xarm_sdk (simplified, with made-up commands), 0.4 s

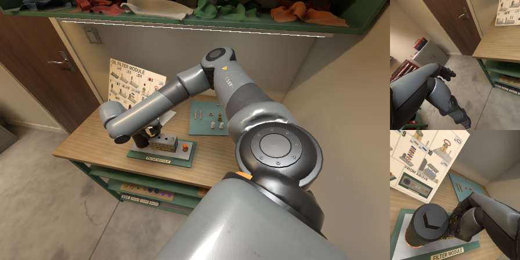R 539 -247 116, 0 0 -100, -2 -100 0, 16, tips 16 30 123, 25 61 124, 6 63 125, -13 41 60. L 543 272 254, 0 0 -100, -100 0 0, 96, tips 17 13 122, 29 -106 123, 6 -107 125, -18 -107 121. Base. Head -48 48. Camera 104 -58 624, 45 -50 -74, -74 -67 0
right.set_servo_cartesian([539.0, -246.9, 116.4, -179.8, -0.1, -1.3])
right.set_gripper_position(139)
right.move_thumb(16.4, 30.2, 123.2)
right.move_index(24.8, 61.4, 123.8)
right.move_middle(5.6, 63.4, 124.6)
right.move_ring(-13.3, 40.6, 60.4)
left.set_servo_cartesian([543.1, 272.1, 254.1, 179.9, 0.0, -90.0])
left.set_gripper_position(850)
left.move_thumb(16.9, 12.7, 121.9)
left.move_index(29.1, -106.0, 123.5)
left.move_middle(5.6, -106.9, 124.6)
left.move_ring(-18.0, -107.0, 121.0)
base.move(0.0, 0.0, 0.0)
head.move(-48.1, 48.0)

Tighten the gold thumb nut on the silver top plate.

right.set_servo_cartesian([538.3, -248.7, 116.3, -180.4, -0.1, -7.2])
right.set_gripper_position(15)
right.move_thumb(18.5, 46.6, 118.7)
right.move_index(24.3, 55.3, 122.2)
right.move_middle(5.6, 54.0, 121.0)
right.move_ring(-13.3, 41.6, 56.9)
left.set_servo_cartesian([542.7, 271.5, 254.0, 179.9, 0.0, -90.0])
